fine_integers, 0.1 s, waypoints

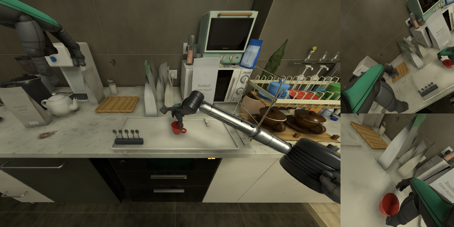R 596 -37 90, 12 0 -99, 95 28 11, 80, tips 15 -1 125, 24 94 126, 7 94 125, -10 40 66, -21 39 59. L 420 247 398, 17 1 -98, -98 0 -17, 76, tips 15 -1 125, 24 -92 125, 7 -92 125, -10 -40 66, -21 -39 60. Base. Head 0 30. Camera 138 0 470, 81 0 -59, 0 -100 0
59602,-3675,9038,18328,24333,1061,8044,1456,-115,12471,2381,9427,12583,670,9430,12499,-1021,4009,6582,-2122,3896,5946,42044,24715,39769,-21246,21313,-1792,7585,1520,-119,12452,2425,-9208,12526,651,-9199,12529,-976,-4003,6611,-2138,-3900,5954,0,0,0,9,5193

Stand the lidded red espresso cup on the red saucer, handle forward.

59683,-3706,10030,18653,24745,483,8017,1469,-164,12466,2376,9448,12580,663,9407,12583,-1029,4001,6567,-2087,3882,5953,42073,24703,39752,-21209,21360,-1831,7652,1527,-57,12445,2428,-9159,12522,641,-9168,12531,-978,-4000,6550,-2080,-3912,5903,18,77,1,114,5328
